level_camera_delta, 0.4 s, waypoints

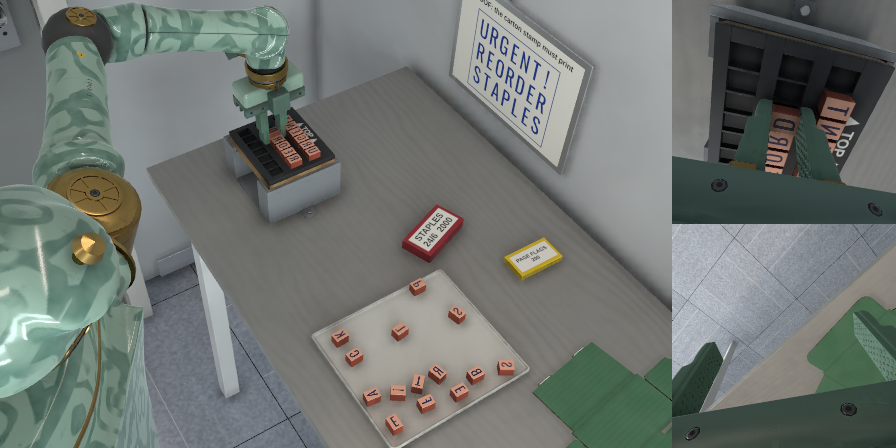R 104 804 140, 0 100 0, 2 0 100, 110. L -106 961 1064, 1 100 0, 85 -1 53, 21. Base. Camera 1066, 0 75 66, 100 0 0

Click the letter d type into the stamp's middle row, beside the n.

R501500503500500500500 L500507501500500500479 B500500500
